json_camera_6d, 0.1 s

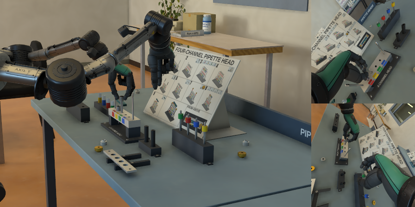R 1 -63 1594, 0 97 25, 8 -25 97, 33, tips 15 23 124, 24 71 125, 6 71 125, -10 40 66, -22 39 60. L -119 -27 1813, 2 96 26, -100 2 0, 13, tips 15 -31 125, 24 -59 126, 6 -60 126, -10 -41 62, -21 -39 56. Base. Camera 548, 0 -97 -24
{"right": {"position": [0.001, -0.063, 1.594], "rotation": [-0.997, -0.018, 0.073, 0.076, -0.251, 0.965], "gripper": 0.033, "thumb": [0.015, 0.023, 0.124], "index": [0.024, 0.071, 0.125], "middle": [0.006, 0.071, 0.125], "ring": [-0.010, 0.040, 0.066], "little": [-0.022, 0.039, 0.060]}, "left": {"position": [-0.119, -0.027, 1.813], "rotation": [0.010, 0.261, -0.965, -1.000, 0.023, -0.004], "gripper": 0.013, "thumb": [0.015, -0.031, 0.125], "index": [0.024, -0.059, 0.126], "middle": [0.006, -0.060, 0.126], "ring": [-0.010, -0.041, 0.062], "little": [-0.021, -0.039, 0.056]}, "base": [0.000, 0.000, 0.000]}

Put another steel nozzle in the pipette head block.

{"right": {"position": [0.001, -0.063, 1.594], "rotation": [-0.997, -0.018, 0.073, 0.076, -0.251, 0.965], "gripper": 0.033, "thumb": [0.014, 0.023, 0.124], "index": [0.024, 0.070, 0.126], "middle": [0.006, 0.071, 0.125], "ring": [-0.011, 0.040, 0.066], "little": [-0.021, 0.039, 0.059]}, "left": {"position": [-0.119, -0.013, 1.817], "rotation": [0.010, 0.261, -0.965, -1.000, 0.023, -0.004], "gripper": 0.000, "thumb": [0.015, -0.037, 0.123], "index": [0.023, -0.057, 0.125], "middle": [0.006, -0.056, 0.124], "ring": [-0.010, -0.041, 0.062], "little": [-0.021, -0.039, 0.056]}, "base": [0.000, 0.000, 0.000]}
